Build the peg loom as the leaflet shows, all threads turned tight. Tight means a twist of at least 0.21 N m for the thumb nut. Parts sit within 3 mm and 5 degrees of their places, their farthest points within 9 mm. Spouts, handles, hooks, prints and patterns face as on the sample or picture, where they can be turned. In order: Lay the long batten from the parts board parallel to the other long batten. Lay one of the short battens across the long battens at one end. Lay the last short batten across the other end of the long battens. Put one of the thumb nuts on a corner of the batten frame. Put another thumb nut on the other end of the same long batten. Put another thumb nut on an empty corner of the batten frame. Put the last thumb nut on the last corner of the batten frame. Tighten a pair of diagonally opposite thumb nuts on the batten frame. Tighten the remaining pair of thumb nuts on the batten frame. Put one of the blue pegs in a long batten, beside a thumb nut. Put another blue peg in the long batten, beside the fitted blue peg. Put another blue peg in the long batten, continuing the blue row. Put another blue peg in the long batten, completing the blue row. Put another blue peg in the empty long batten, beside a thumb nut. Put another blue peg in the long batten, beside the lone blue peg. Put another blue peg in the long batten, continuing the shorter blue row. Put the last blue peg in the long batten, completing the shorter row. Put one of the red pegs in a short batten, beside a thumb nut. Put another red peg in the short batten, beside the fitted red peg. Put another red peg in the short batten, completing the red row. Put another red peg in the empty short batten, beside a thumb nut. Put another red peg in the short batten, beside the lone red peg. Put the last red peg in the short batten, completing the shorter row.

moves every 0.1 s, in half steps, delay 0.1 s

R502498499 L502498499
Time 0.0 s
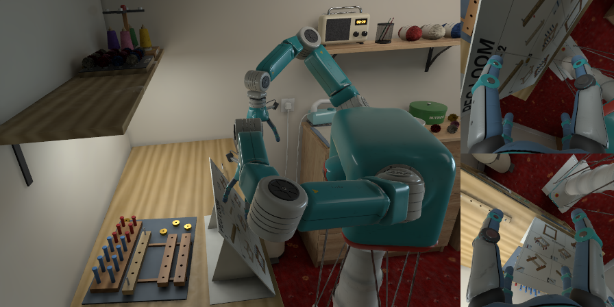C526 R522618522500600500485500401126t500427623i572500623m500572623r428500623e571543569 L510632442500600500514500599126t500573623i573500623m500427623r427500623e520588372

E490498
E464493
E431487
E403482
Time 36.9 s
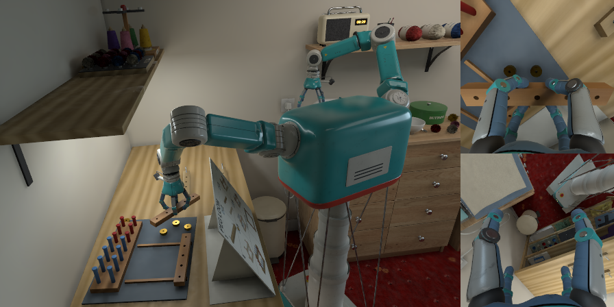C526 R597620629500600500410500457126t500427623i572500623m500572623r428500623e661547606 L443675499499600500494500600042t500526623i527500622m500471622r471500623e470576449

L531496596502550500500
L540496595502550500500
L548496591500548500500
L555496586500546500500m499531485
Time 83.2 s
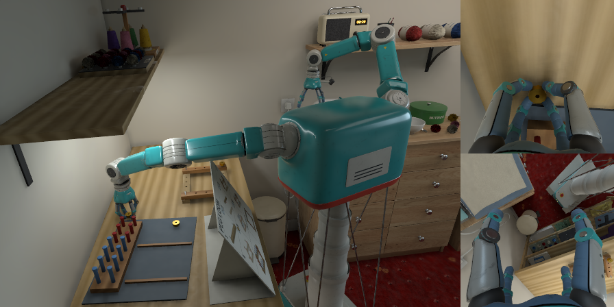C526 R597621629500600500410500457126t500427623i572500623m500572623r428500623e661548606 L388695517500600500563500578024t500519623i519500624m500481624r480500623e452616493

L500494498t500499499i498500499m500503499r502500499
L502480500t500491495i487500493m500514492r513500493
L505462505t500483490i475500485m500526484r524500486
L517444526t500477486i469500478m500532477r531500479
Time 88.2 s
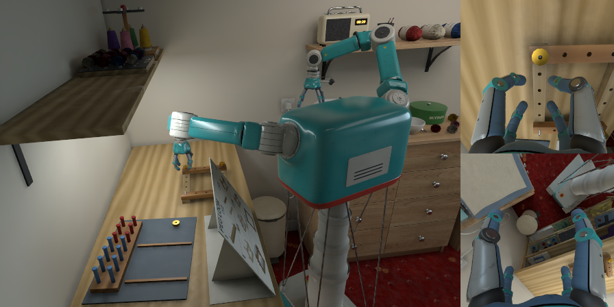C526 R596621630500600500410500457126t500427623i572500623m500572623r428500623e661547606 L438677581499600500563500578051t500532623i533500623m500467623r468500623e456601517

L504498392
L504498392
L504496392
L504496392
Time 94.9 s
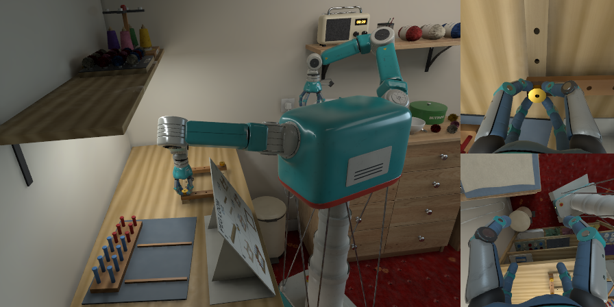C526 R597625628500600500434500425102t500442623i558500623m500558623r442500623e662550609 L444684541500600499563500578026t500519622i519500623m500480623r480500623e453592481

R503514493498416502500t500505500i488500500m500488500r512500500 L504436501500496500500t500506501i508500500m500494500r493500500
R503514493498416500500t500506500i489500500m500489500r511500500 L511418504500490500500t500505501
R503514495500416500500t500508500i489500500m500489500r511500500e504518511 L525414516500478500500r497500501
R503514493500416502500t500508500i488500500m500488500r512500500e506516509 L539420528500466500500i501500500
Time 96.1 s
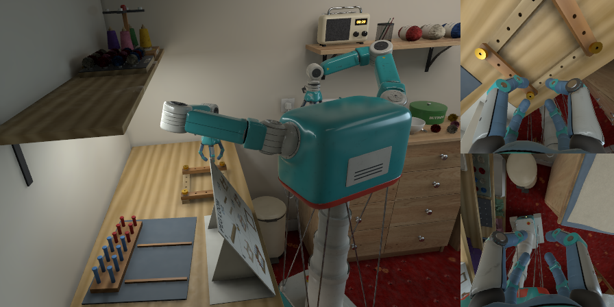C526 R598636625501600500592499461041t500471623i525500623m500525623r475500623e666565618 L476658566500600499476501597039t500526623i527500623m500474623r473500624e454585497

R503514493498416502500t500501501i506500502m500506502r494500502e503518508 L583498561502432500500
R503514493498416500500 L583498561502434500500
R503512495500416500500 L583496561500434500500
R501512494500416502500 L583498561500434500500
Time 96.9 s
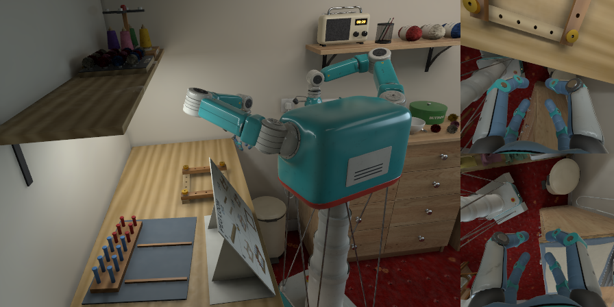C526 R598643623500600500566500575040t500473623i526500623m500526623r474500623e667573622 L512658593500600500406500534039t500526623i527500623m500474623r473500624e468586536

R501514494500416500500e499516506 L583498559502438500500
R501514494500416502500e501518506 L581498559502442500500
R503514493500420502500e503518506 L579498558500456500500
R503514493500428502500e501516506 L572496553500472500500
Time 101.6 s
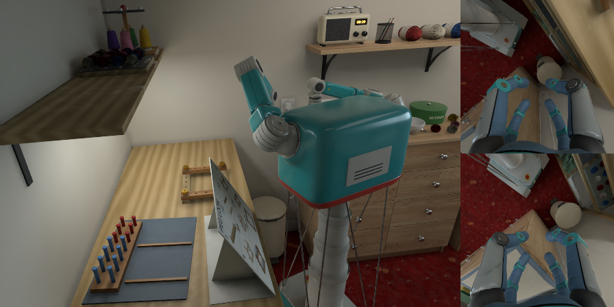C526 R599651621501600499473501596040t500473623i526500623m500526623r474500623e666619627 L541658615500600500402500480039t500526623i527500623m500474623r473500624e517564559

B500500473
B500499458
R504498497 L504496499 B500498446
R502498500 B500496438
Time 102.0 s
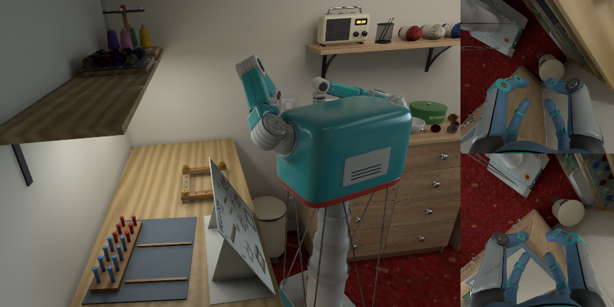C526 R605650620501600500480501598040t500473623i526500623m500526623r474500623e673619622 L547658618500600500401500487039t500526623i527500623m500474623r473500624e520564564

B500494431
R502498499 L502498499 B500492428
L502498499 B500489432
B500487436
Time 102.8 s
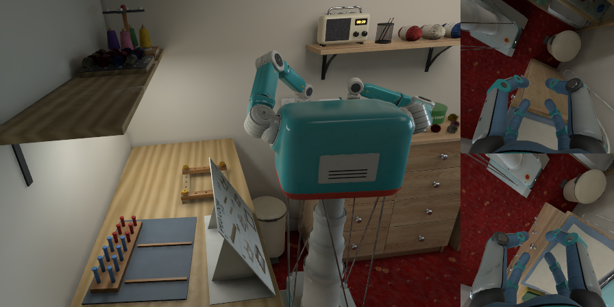C526 R641651610500600499517501598040t500473623i526500623m500526623r474500623e705620586 L586658629500600500403500524039t500526623i527500623m500474623r473500624e540565589

R500496497 L499496496
hold
hold
hold
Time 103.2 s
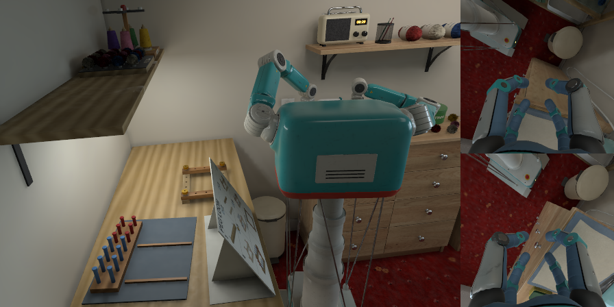C526 R644651608500600499521501598040t500473623i526500623m500526623r474500623e707619582 L589658629500600500404500528039t500526623i527500623m500474623r473500624e542564590

hold
R499498498
hold
hold
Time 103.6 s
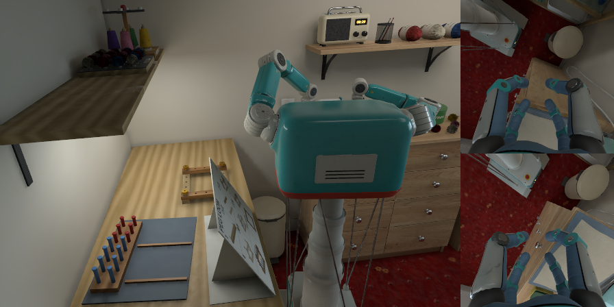C526 R644651607500600499522501598040t500473623i526500623m500526623r474500623e707619581 L590658628500600500404500528039t500526623i527500623m500474623r473500624e543564590

B500500500
B505500500
B520500503
B536500507
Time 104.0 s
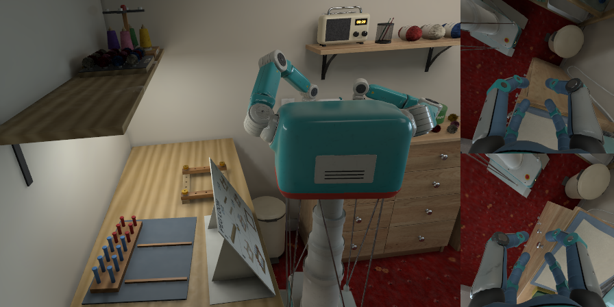C526 R645650606500600499523500597040t500473623i526500623m500526623r474500623e708620579 L591658628500600500405500530039t500526623i527500623m500474623r473500624e544564591

B546501513
B547501513
B540502511
B527502509
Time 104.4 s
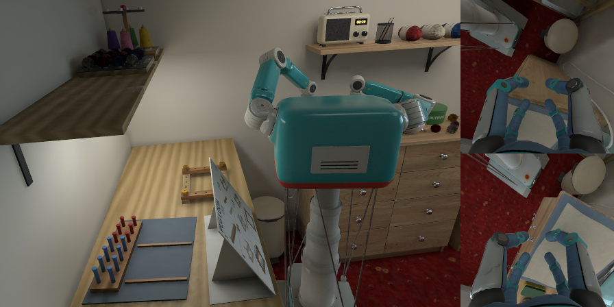C526 R647651625500600499523501597040t500473623i526500623m500526623r474500623e709620596 L593659647500600500405500530039t500526623i527500623m500474623r473500624e545564608

hold
B503503506
B501503510
B500503517
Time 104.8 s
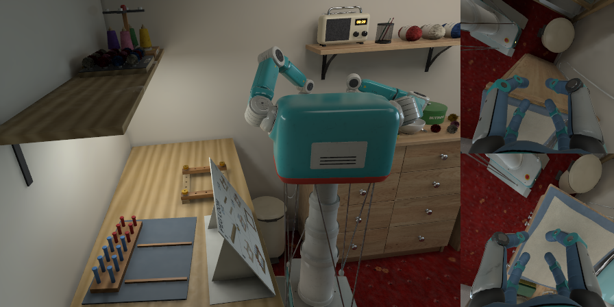C526 R646651631500600499521501598040t500473623i526500623m500526623r474500623e709620605 L591658652500600500404500528039t500526623i527500623m500474623r473500624e544564614

B500504524
B500504530
R498496497 L498496497 B499506535
B499507542
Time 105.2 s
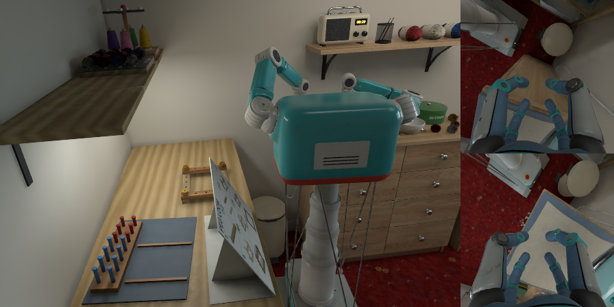C526 R640651635500600499515501599040t500473623i526500623m500526623r474500623e704620613 L584658652500600500402500521039t500526623i527500623m500474623r473500624e540564611

B500508549
R498498501 B500510553
B500512557
R500498500 L499498498 B500513562
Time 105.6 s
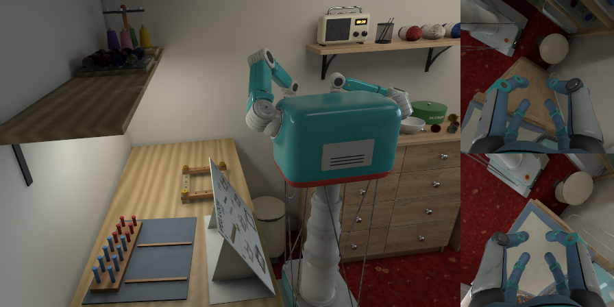C526 R627651641500600499501501600040t500473623i526500623m500526623r474500623e694620628 L569658650500600500400500507039t500526623i527500623m500474623r473500624e531564603

B500516565
B500518569
B501520572
B501523576
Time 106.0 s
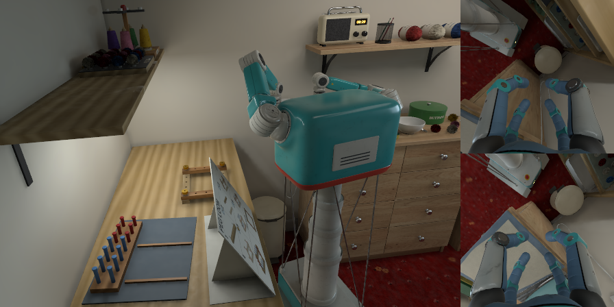C526 R607651646501600499481501598040t500473623i526500623m500526623r474500623e675620647 L549658644500600500401500488039t500526623i527500623m500474623r473500624e521564590

R498498500 L498498500 B502525578
B503528582
B505531580
R498498500 B505533574
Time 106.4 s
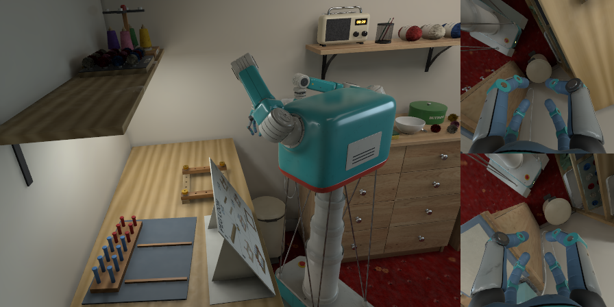C526 R582651647501600500457501590040t500473623i526500623m500526623r474500623e647620665 L526658630500600500407500464039t500526623i527500623m500474623r473500624e512564571

B505536567
B505539564
B505542564
B504544561
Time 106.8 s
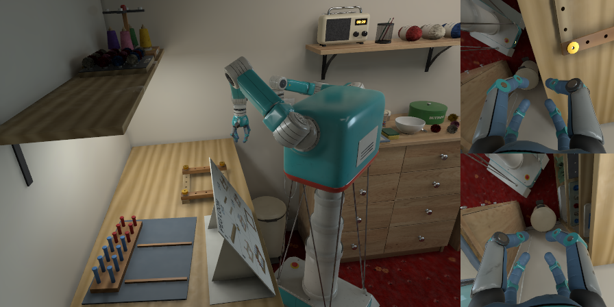C526 R554651642501600500435501576040t500473623i526500623m500526623r474500623e612620677 L505658611500600500420500440039t500526623i527500623m500474623r473500624e507564551

B504547558
B503550554
B503553552
B502555549
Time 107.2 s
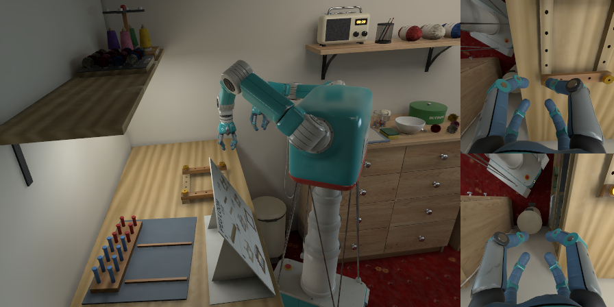C526 R530651633501600500419501558040t500473623i526500623m500526623r474500623e579620680 L490658591500600500436500423039t500526623i527500623m500474623r473500624e506564533

B502558545
B502560540
B501562536
B500565531
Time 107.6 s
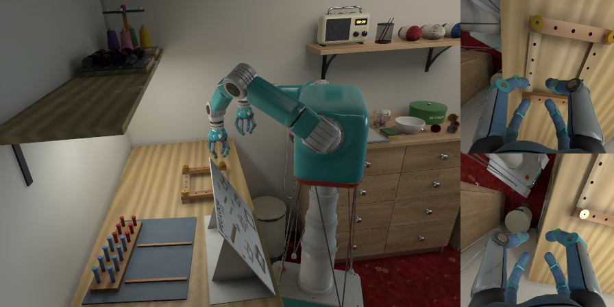C526 R512651621501600500409501541040t500473623i526500623m500526623r474500623e550620677 L480658572500600500453500412039t500526623i527500623m500474623r473500624e508564518

B500567525
B500569519
B499570514
B498572507
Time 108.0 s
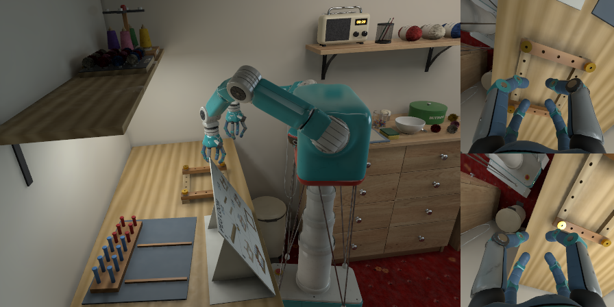C526 R500651610501600500404501527040t500473623i526500623m500526623r474500623e529620671 L476658557500600500467500406039t500526623i527500623m500474623r473500624e511564508

B498573501
R506496501 B497574499
B496575493
hold
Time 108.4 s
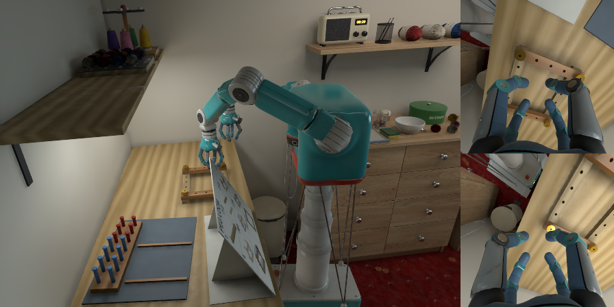C526 R495651605501600500402501521040t500473623i526500623m500526623r474500623e521620668 L474658551500600500472500404039t500526623i527500623m500474623r473500624e512564504

hold
hold
hold
hold
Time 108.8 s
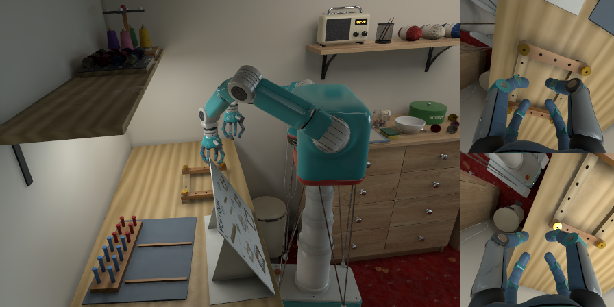C526 R498650608500600500403500524040t500473623i526500623m500526623r474500623e525620670 L475658554500600500469500405039t500526623i527500623m500474623r473500624e512564506

hold
R505498506
L508494504
R504496499
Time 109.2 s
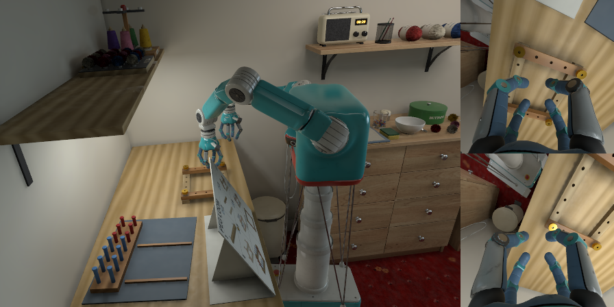C526 R497651609501600501404501526040t500473623i526500623m500526623r474500623e527620671 L474658556500600500467500406039t500526623i527500623m500474623r473500624e510564507

L498498494
R499498498 L499500498 B502500492
B509501470
R503500510 B517500481
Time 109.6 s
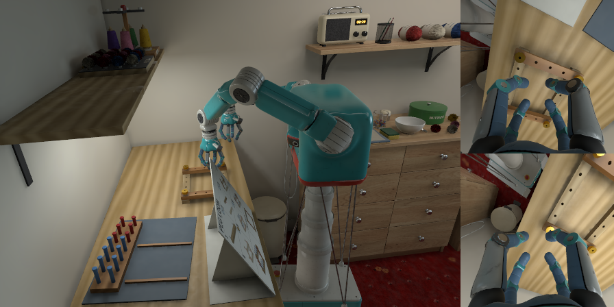C526 R496650606501600501403501524040t500473623i527500623m500526623r474500623e524620669 L474658552500600501470501405039t500526623i527500623m500474623r473500624e511564505

B516499511
B508499494
hold
hold
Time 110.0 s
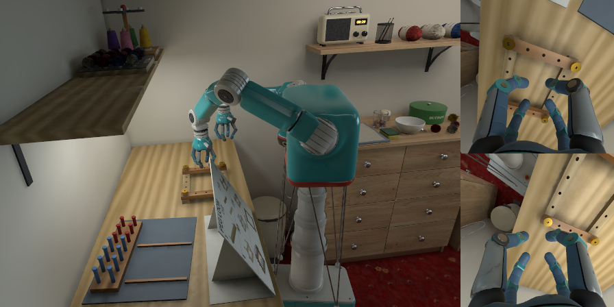C526 R490651609502600501404501527040t500473623i527500623m500526623r473500623e520620671 L466659556501600501467501406039t500526623i527500623m500474623r473500624e503564508

R502496496
hold
hold
hold
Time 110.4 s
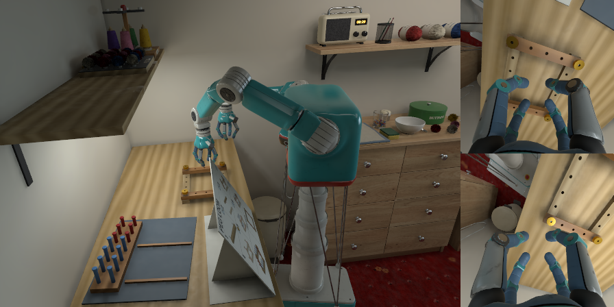C526 R491651610501600500404501527040t500473623i527500623m500526623r473500623e521620672 L467659557500600500466500406039t500526623i527500623m500474623r473500624e503564508

hold
hold
hold
B500500500 E499500
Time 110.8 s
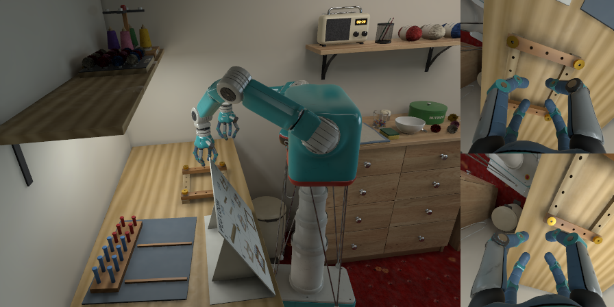C526 R492651610501600500404501527040t500473623i527500623m500526623r473500623e521620672 L468658557500600500466500406039t500526623i527500623m500474623r473500624e503564508

E487501
E462503
E430506
E397509
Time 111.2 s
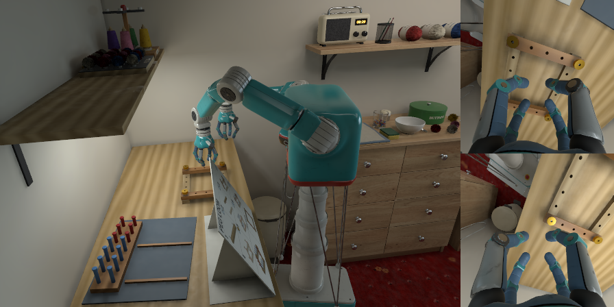C526 R492651610501600500404501527040t500473623i527500623m500526623r473500623e521620672 L468658557500600500466500406039t500526623i527500623m500474623r473500624e503564508

E371512
E355513
E349514
E355513
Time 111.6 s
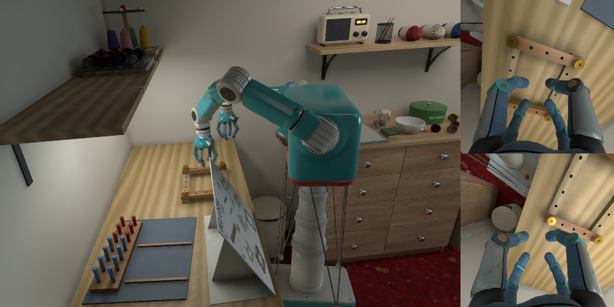C526 R492651610501600500404501527040t500473623i527500623m500526623r473500623e521620672 L468658558500600500466500406039t500526623i527500623m500474623r473500624e503564508

E371512
E397509
E430506
hold
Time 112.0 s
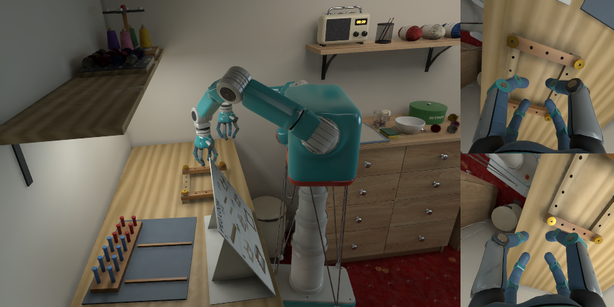C526 R492651610501600500404501527040t500473623i527500623m500526623r473500623e521620672 L468658558500600500466500406039t500526623i527500623m500474623r473500624e503564508

hold
hold
hold
hold
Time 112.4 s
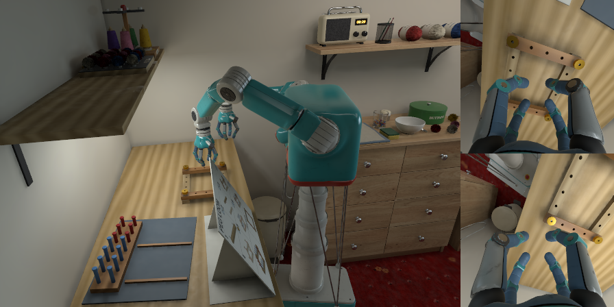C526 R492651610501600500404501527040t500473623i527500623m500526623r473500623e521620672 L468658558500600500466500406039t500526623i527500623m500474623r473500624e503564508

hold
hold
R498510496500494500500e502496504 L492506492500496500500
R494526492500484500500e499486503 L480516485500490500500
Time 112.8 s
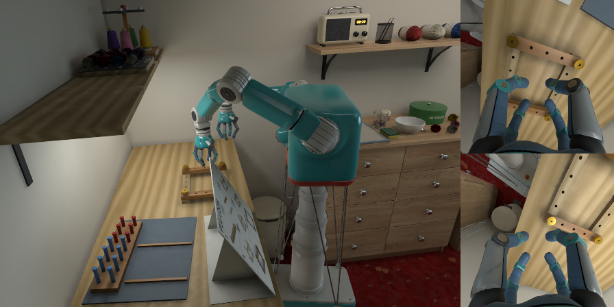C526 R492651610501600500404501527040t500473623i527500623m500526623r473500623e521620672 L468658558500600500466500406039t500526623i527500623m500474623r473500624e503564508

R488542488500464500500e496480502 L463530475500474500500
R485554485498442501500e496500495 L451542467500458500500
R483566481499428503500e494522485 L441550460500448500500e473552488
R482572479499422503500 L438552457501442502500e470560480
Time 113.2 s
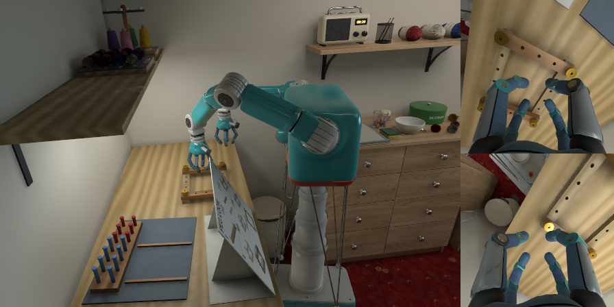C526 R489660608501600500400501501040t500473623i527500623m500526623r473500623e521617671 L460665552500600500484500401039t500526623i527500623m500474623r473500624e500570507

R481568482498426501500 L440550456501444502500
R484562483498436501500 L445544463500454500500
R488546488499460503500 L460532473500472500500
R494530492501484502500 L475522482
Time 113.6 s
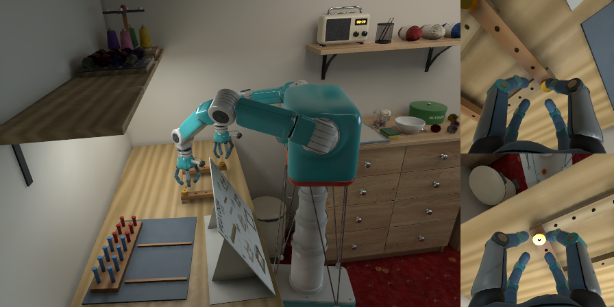C526 R485675604501600500413501450040t500473623i527500623m500526623r473500623e519624667 L447676544500600500524500403039t500526623i527500623m500474623r473500624e494583504

R498514494500496500500 L490508491501498502500
hold
hold
hold
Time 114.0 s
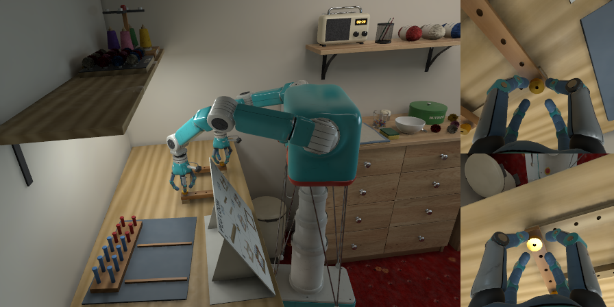C526 R484680603501600500417501444040t500473623i527500623m500526623r473500623e519626665 L443679541500600501529501404039t500526623i527500623m500474623r473500624e493587504

R500504504 L502508499
R497512508 L504518500
R497518508 L504524500
R499518503 L502520499
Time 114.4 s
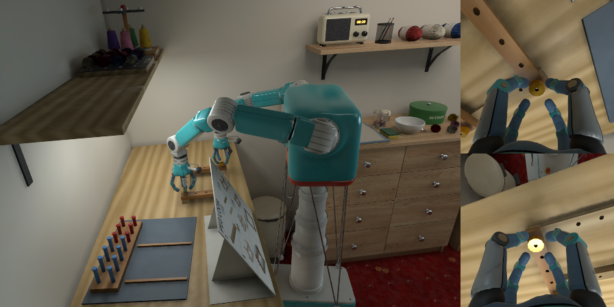C526 R483681604501600500417501444040t500473623i527500623m500526623r473500623e519627666 L444682541500600501529501404039t500526623i527500623m500474623r473500624e493588504

R502510499 L500510500
hold
R502498499
hold
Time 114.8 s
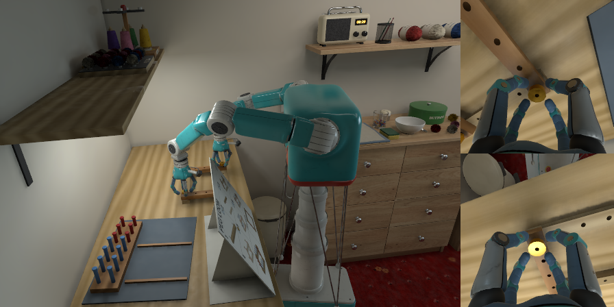C526 R483684604501600500417501444040t500473623i527500623m500526623r473500623e519628666 L444685541500600500529501404039t500526623i527500623m500474623r473500624e492591505

L502498499
hold
Rt500505500i495500500m500495500r505500500 Lt500496500i495500500m500504500r506500499
R502498499500502500500 L502498499
Rt500505500i495500500m500495500r505500500
R502498499500500500500t500505500i495500500m500495500r505500500 L502498499t500496500i495500500m500504500r505500500
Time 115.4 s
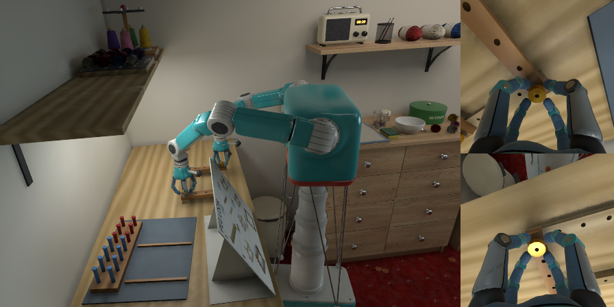C526 R483684604501600500417501445032t500477623i523500623m500523623r477500623e519628666 L444685541500600500529501404033t500523623i523500623m500477623r477500623e492591505

R502498499500498500500t500505500i495500500m500495500r505500500 L503498501i495500500m500504500r504500500
Rt500505500i495500500m500495500r506500500 Lt500496500i495500500m500504500r504500500
Rt500501500i494500500m500499500r500500499 Lt500496500i495500500m500504500r505500500
Rt500502499i498500499m500497499r504500499 Li499500500m500504500
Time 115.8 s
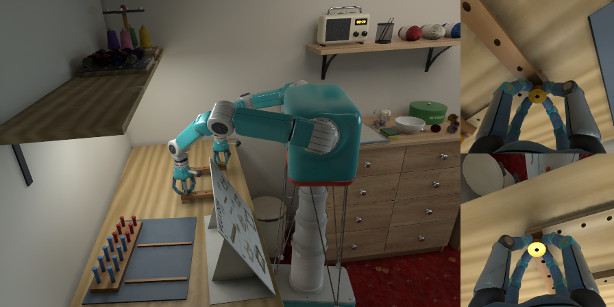C526 R483684604501600500417501444025t500481624i519500624m500520624r480500624e519628665 L444685541500600500529501404025t500519623i519500623m500481623r481500623e492591505

R502498499500522500500t500512494i484500491m500482491r519500491 L502498499500524500500t500501500m500504500r499500500e497506488
R500498500500564500500t500520489i474500483m500472483r530500483 L502498499500568500500t500495498i491500496m500507497r508500496
R500498500502592499500t500520489i473500483m500471482r530500482 L502498499500598500500t500485492i477500487m500520488r522500487
R502496499502602499500t500519489m500473483r528500482 L502498499498606501500t500477487i467500478m500529480r532500479
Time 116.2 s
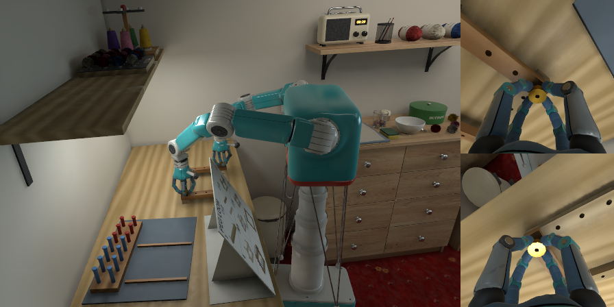C526 R483684604501600500404501471021t500483623i516500623m500517623r482500623e520629665 L444685541500600501496501400022t500518623i518500623m500483623r482500623e492592503

R502496499502604499500 L502496499498608501500t500477486i467500477m500530478r533500477
R503496501502604499500e507524497 L503496501500608500500i467500476m500530478
R503496501502604499500 L503496501500608500500t500477486m500531478r533500477
R502496499502604499500 L502494499500608500500t500477485i466500475m500531477r533500476
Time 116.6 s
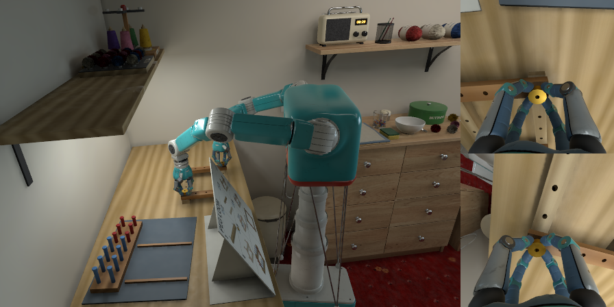C526 R483684604501600500411501546021t500483623i516500622m500517623r482500623e521633665 L444686541500600500426500433020t500517622i516500623m500484622r484500622e491595499

R502496499502602499500 L502496499500608500500i466500474r534500475
R502496499502602499500 L500496500501608502500t500476484i465500474m500532476
R502498499502604499500e510526493 L501496502501608502500i465500473m500533475r535500474
R502496499500604500500 L503494501500610500500
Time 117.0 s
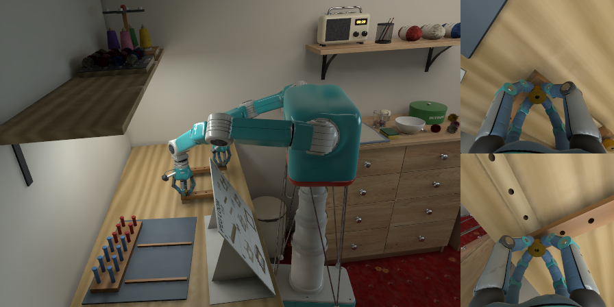C526 R483684604501600501468500595021t500483623i516500622m500517623r482500623e522637664 L444685541499600500400499507019t500517622i516500623m500484622r484500622e490598496

R503496501500604500500e504510498 L503496501500610500500
R503496501502604499500 L502498499500608500500
R502496499501602497500e503508497 L502496499500608500500
R502498499501602497500e498496501 L502496499500608500500
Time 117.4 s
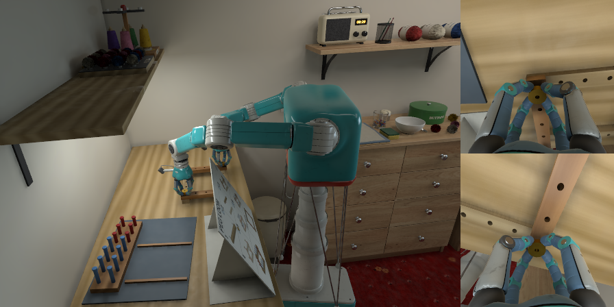C526 R483684604501600500543500590021t500483623i516500622m500517623r482500623e523641663 L444686541500600500436500577019t500517622i516500623m500484622r484500622e489601494

R502496499502604499500 L502496499500608500500
R502496499502604499500e498496501 L502496499500608500500
R502498499502604499500 L502496499501610502500
R502496499502604499500e500498500 L503496501501610502500
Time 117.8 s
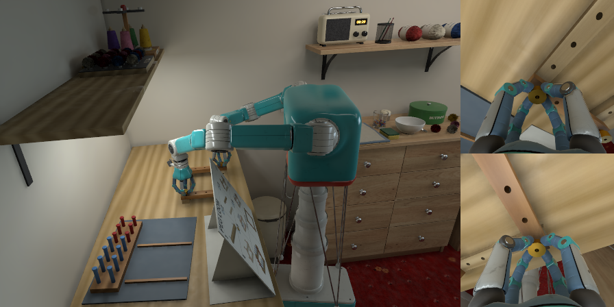C526 R483684604500600500593499536021t500483623i516500622m500517623r482500623e523641663 L444686541500600500511500599019t500517622i516500623m500484622r484500622e489603492

R502496499501604497500e499494503 L503496501498608501500
R502496499501602497500i475500484 L503496501498608501500
R502498499502604499500e500500500 L503496501500608500500
R502498499502604499500 L502496499500608500500
